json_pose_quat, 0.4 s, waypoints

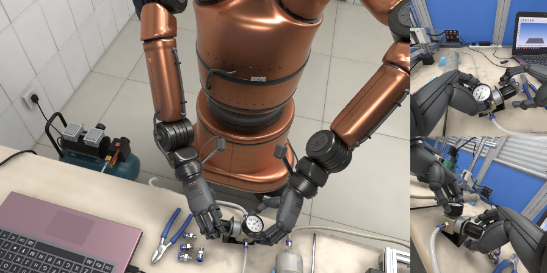R 670 66 48, 18 51 -84, 87 32 38, 41, tips 13 12 104, 18 66 105, 3 66 105, -11 66 103. L 658 137 63, 20 -72 -66, -96 -29 3, 35, tips 13 -18 104, 17 -65 105, 3 -65 105, -10 -60 102. Camera 996 131 766, -60 -18 -78, -29 96 0
{"right": {"position": [0.670, 0.066, 0.048], "rotation": [0.065, -0.513, -0.810, -0.275], "gripper": 0.041, "thumb": [0.013, 0.012, 0.104], "index": [0.018, 0.066, 0.105], "middle": [0.003, 0.066, 0.105], "ring": [-0.011, 0.066, 0.103]}, "left": {"position": [0.658, 0.137, 0.063], "rotation": [0.257, 0.737, -0.536, 0.322], "gripper": 0.035, "thumb": [0.013, -0.018, 0.104], "index": [0.017, -0.065, 0.105], "middle": [0.003, -0.065, 0.105], "ring": [-0.010, -0.060, 0.102]}}

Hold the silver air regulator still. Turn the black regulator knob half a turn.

{"right": {"position": [0.671, 0.067, 0.048], "rotation": [0.130, -0.567, -0.788, -0.202], "gripper": 0.040, "thumb": [0.013, 0.013, 0.104], "index": [0.017, 0.065, 0.105], "ring": [-0.010, 0.065, 0.103]}, "left": {"position": [0.657, 0.136, 0.062], "rotation": [0.257, 0.738, -0.535, 0.321], "gripper": 0.020, "thumb": [0.016, -0.052, 0.091], "index": [0.017, -0.043, 0.100], "middle": [0.004, -0.054, 0.102]}}
